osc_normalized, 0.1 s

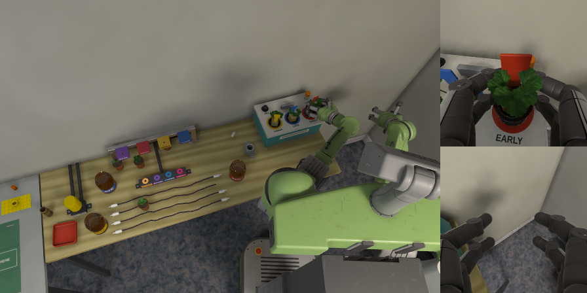R 603 -333 282, 75 -18 -64, -25 -97 -2, 54, tips 19 -35 147, 18 35 147, -18 35 147, -18 -35 147. L 705 -56 202, 79 38 -47, 43 -90 0, 7, tips 18 13 144, 18 -10 143, -18 -21 146, -18 22 146. Base. Camera -210 384 1446, 47 0 -88, 3 -100 2

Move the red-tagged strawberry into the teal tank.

[0.000, 0.000, 0.000, 0.000, 0.000, 0.000, 0.13, 0.000, 0.000, 0.000, 0.000, 0.000, 0.000, 0.000, 0.000, 0.000, 0.000, 0.000, 0.000, 0.001, 0.001, -0.060, 0.000, 0.000, 0.000, 0.91, 0.000, 0.000, 0.000, 0.000, 0.000, 0.000, 0.000, 0.000, 0.000, 0.000, 0.000, 0.000, 0.000, 0.000, 0.000]
